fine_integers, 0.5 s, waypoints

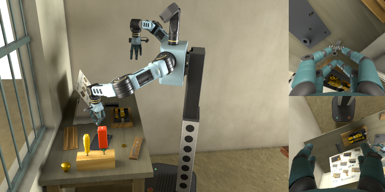R 324 -127 423, 0 0 -100, 0 100 0, 112, tips 19 -66 131, 19 66 131, -19 66 131, -19 -66 131. L 471 256 81, -4 -10 -99, 88 -48 1, 22, tips 19 19 130, 19 -19 130, -19 -5 131, -19 6 130. Base. Camera -80 1470 830, 19 -90 -40, -98 -22 2
32396,-12678,42320,-10,-31388,-5,11170,1857,-6584,13116,1857,6568,13122,-1857,6568,13122,-1857,-6569,13122,47127,25568,8065,26440,15614,-1372,2168,1867,1904,12960,1857,-1884,13017,-1857,-523,13064,-1857,609,13020,0,0,0

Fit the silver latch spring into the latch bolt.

32473,-12752,42294,-10,-31400,7,11170,1857,-6583,13117,1857,6567,13123,-1857,6567,13123,-1857,-6567,13123,41216,16070,9704,29427,9746,-1636,693,1867,1417,12797,1857,-1074,12764,-1857,666,12472,-1857,-558,12436,-4,1,-1
